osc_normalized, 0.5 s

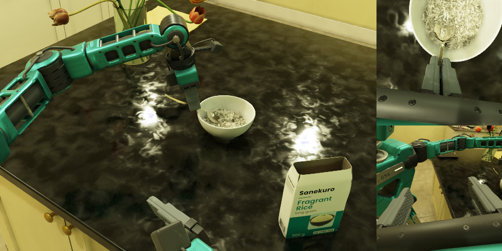R 338 -60 306, -48 85 -24, 80 53 28, 94. L 512 517 92, 23 2 -97, 3 -100 -1, 8. Camera 362 -390 716, 12 79 -60, 99 -15 0

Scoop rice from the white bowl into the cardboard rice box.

[0.000, 0.000, 0.000, 0.000, 0.000, 0.000, -1.00, 0.156, 0.020, -0.015, -0.001, -0.044, -0.001, 1.00]
